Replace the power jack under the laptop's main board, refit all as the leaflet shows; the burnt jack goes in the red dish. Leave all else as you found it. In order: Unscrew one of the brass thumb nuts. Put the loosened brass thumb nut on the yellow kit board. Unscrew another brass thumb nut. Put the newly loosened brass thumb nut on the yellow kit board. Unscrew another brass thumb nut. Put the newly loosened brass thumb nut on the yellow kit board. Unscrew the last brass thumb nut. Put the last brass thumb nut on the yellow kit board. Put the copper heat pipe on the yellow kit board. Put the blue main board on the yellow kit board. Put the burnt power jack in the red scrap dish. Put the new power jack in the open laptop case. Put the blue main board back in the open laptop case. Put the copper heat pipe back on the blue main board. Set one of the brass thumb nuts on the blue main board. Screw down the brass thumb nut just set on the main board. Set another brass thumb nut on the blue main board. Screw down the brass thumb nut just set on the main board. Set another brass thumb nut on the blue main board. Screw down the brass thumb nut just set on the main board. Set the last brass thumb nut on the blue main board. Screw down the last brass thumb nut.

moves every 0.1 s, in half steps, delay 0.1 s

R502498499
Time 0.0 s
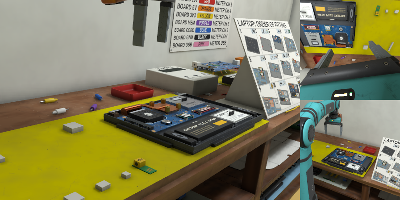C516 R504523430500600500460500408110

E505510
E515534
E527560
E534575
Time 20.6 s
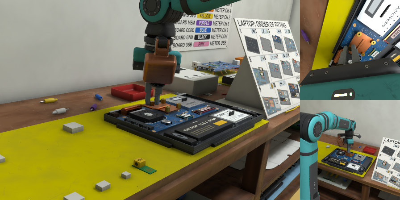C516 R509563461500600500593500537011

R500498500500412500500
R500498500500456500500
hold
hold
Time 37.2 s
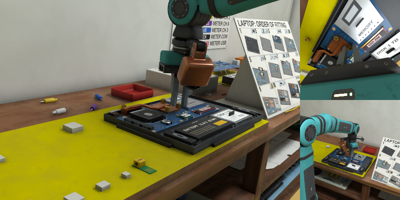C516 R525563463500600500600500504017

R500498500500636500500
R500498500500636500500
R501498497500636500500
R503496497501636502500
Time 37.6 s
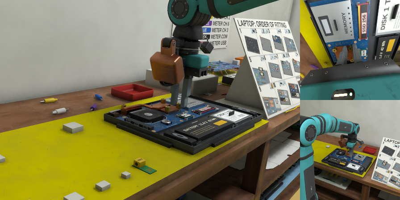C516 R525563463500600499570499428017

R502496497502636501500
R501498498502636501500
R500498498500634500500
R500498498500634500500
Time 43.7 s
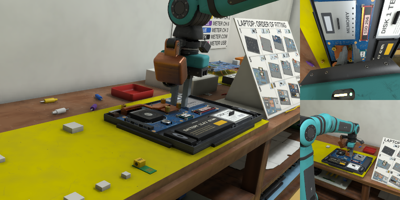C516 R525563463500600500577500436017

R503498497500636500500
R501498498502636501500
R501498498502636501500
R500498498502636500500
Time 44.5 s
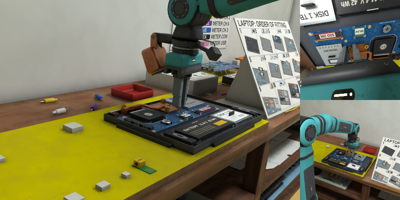C516 R526563463500600500429500430017

R500498497501636501500
R501496498500636500500
R501496498500636500500
R502498500500636500500
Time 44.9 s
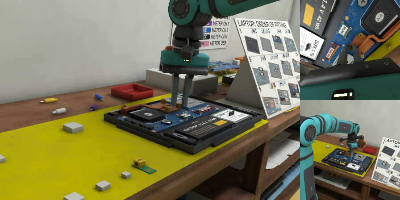C516 R525563463500600500400500506017

R502498498500634500500
R502498499500626500500
R501498497499588498500
hold
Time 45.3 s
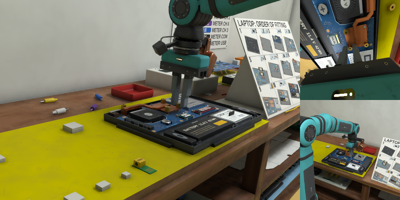C516 R526563463500600500431500573017

R501498499500512500500
R500498500500502500483
hold
hold
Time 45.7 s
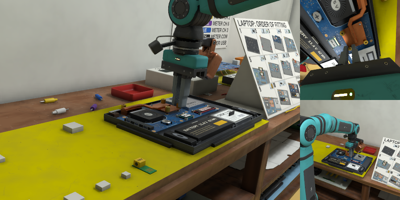C516 R526563463500600500436500577011

hold
R501498498500492500500
R501498498500454500500
R501498498500410500500
R501498499500378500500
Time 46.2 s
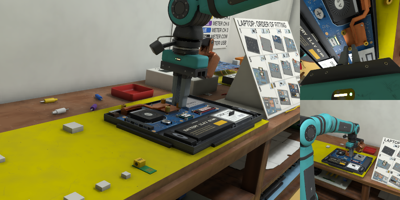C516 R526563463500600500414500551011

R502498499500366500500
R502498499500364500500
R502498498500364500500
R500498498500366500500
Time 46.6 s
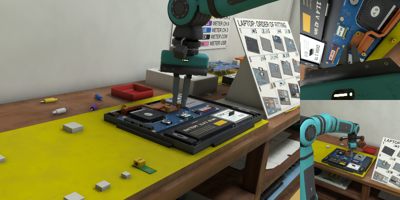C516 R525563463500600500402500481011

R500498498500366500500
R501498498500364500500
R501498498499364502500
R501498499499364501500
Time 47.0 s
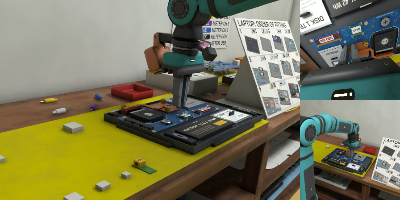C516 R525563463500600500449501414011

R502498499498364501500
R502498499500364500500
R502498500500364500500
R502498498500366500500
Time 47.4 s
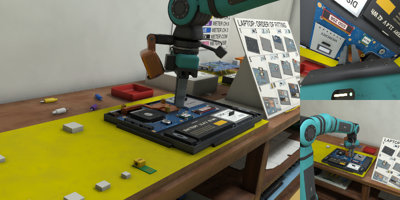C516 R525563463500600500529500404011

R501498498500366500500
R501498498500364500500
R501498498500364500500
R502498499500364500500
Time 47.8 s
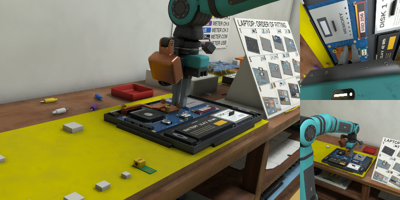C516 R525563463500600500594500467011

R502498499500364500500
R502498500500364500500
R502498500500372500500
R500498500500412500500
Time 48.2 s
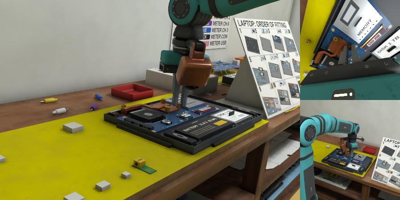C516 R525563463500600500593500538011

R501498498500456500500
hold
hold
hold
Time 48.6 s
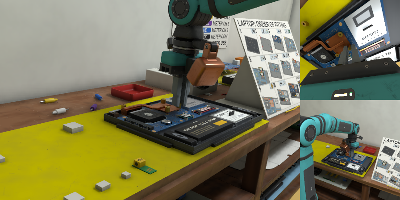C516 R525563463500600500584500555011

R501498498500500500510
R501498498500500500506
hold
hold
R501498498500508500500
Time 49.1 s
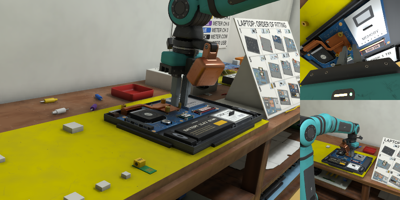C516 R525563463500600500584500555017

R500498500500546500500
R500498500500590500500
R503498499500622500500
R503498499500634500500
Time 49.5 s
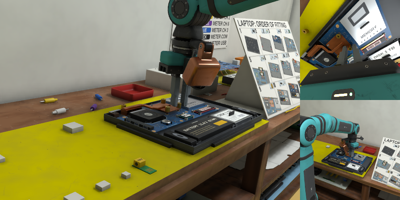C516 R525563463500600500597500524017

R502498498500636500500
R500496498500636500500
R501496498500636500500
R502498499500636500500
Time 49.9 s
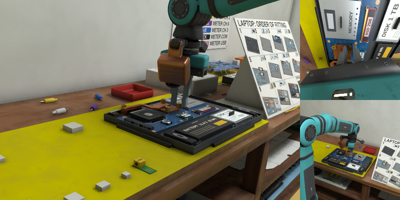C516 R525563463500600500583500444017

R502498499500636500500
R501498498500634500500
R501498498502634501500
R502498499502636500500
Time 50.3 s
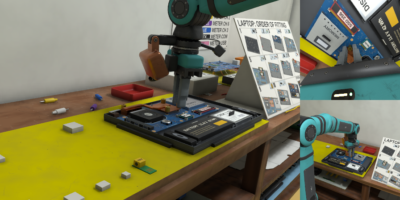C516 R525563463500600499515499401017

R502498498502636500500
R502498498500636500500
R499498498500636500500
R500498500500636500500
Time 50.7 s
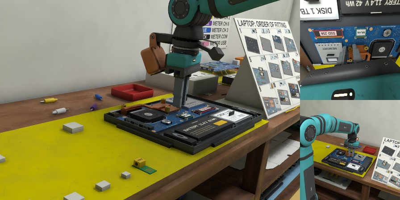C516 R526563463500600500436500423017

R501498499500636500500
R501498498500634500500
R501498498500634500500
R500498498500636500500
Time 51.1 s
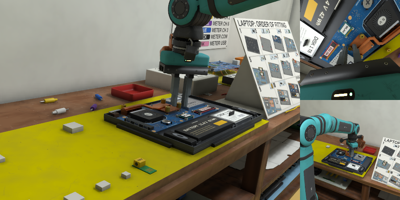C516 R525563463500600500400500506017

R502498500500636500500
R502498499500636500500
R502496499500634500500
R502496499500626500500
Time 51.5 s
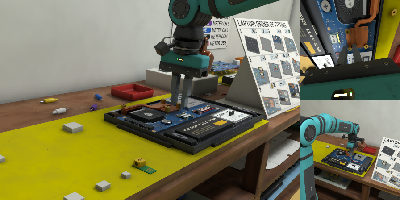C516 R525563463499600500430500571017

R501498498501588498500
R501498498501546498500
hold
R501498498498502499483
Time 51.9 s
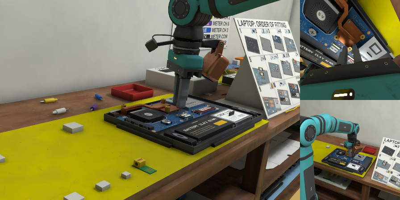C516 R525563463500600501472499596017

hold
hold
hold
R502498499500492500500
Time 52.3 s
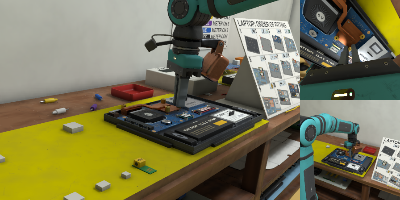C516 R525563463500600500472500596010

R502498499500454500500
R502498499500410500500
R501498498500378500500
R501498498500366500500
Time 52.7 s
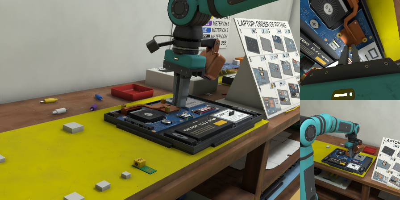C516 R525563463500600500427500568010

R501496498500364500500
R502496499500364500500
R502496499501366502500
R502496500500366502500
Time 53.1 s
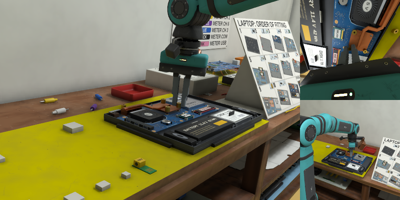C516 R525563463501600500400501502010

R502496500500364502500
R500496500500364500500
R501496498500364500500
R501496498500364500500
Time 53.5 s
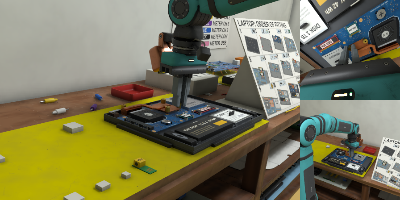C516 R526563463500600500440500420010

R501496499500364500500
R502494499500364500500
R502494499500366500500
R500494500500366500500
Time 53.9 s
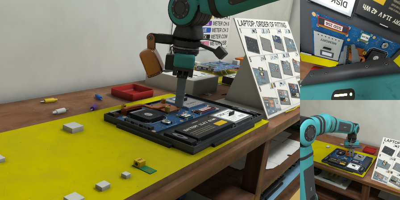C516 R526563463500600501509501400010

R500494498498364500500
R501494498498364499500
R501494498500364500500
R501494498500364500500
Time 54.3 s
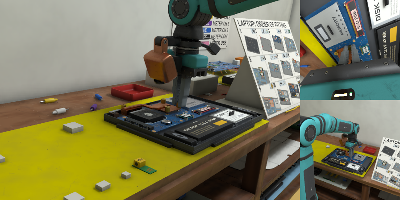C516 R526563463500600500580500439010

R502494499500364500500
R502494499500364500500
R501492498500366500500
R500494498500374500500
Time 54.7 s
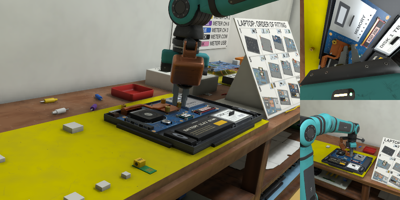C516 R526562463500600500596500528010

R500498498500412498500
R500500500501454498500
hold
R501498498
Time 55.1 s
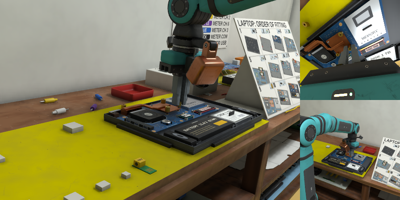C516 R525562463500600500583500555010

hold
R501496498500508500500
R501490498500538500500
R500484500500574500500
R493480505502606501500
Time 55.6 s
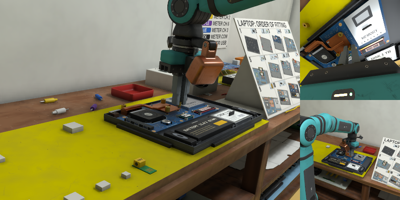C516 R525561463501600500590499544010

R481482514499622502500
R464488527500630502500
R449494539500634500500
R432498551500634500500
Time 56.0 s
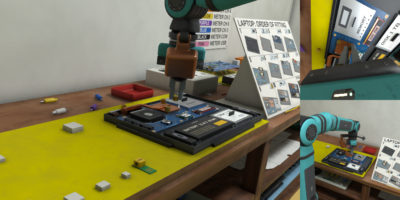C516 R521559466500600500596500472010

R421500559500634500500
R421508559501634502500
R430518552501634501500
R451528538502634501500
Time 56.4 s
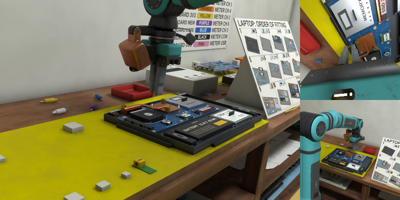C516 R507560476501600499544499410010

R471532521502636501500
R489532508502630500500
R498526502502620500500
R500522500502592499500
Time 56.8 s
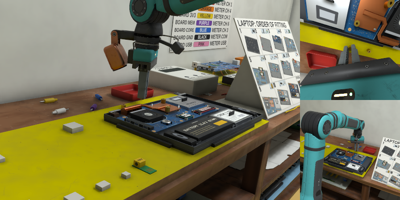C516 R502566480500600500465500407010

R501516497500554500500
R501508497
hold
R502500499500500500510
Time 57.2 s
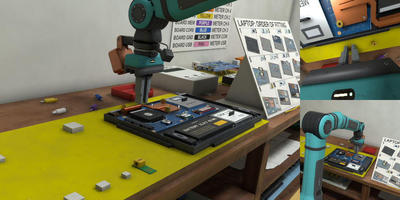C516 R502569480500600500436500423010

R502500499500500500508
hold
hold
hold
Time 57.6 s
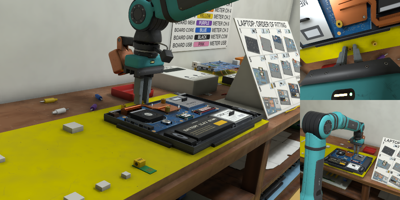C516 R502569480500600500436500423018

hold
R500488497500536500500
R500478497500576500500
R501472499500610500500
R503474497501624498500
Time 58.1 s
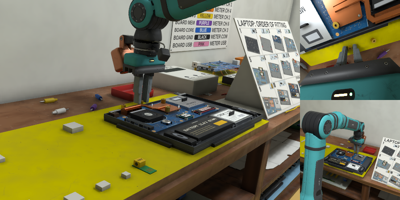C516 R502566480500600499413500451018

R507474495501632498500
R512470489502634501500
R522468482502636500500
R532472475500634500500
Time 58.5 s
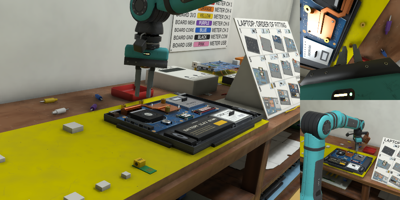C516 R503562480500600500402500520018

R539480471500634500500
R544490468500634500500
R542494469500636500500
R540496470500636500500
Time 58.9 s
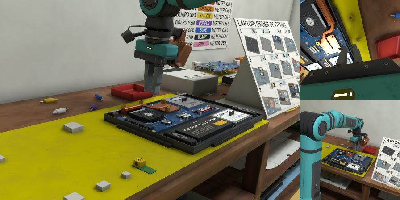C516 R510559475500600500448499586018

R532496475500630500500
R525498481498620500500
R516498486498594500500
R509498493500554500500
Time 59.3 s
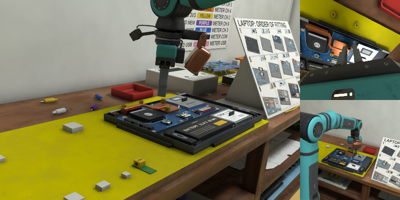C516 R515559471500600500524500597018

hold
R502498499500504500500
R502498499
hold
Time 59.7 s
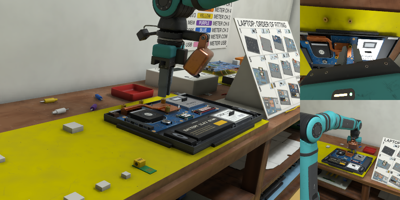C516 R516559470500600500539500592018

R501502497
R502510499
R502516499
R502518499
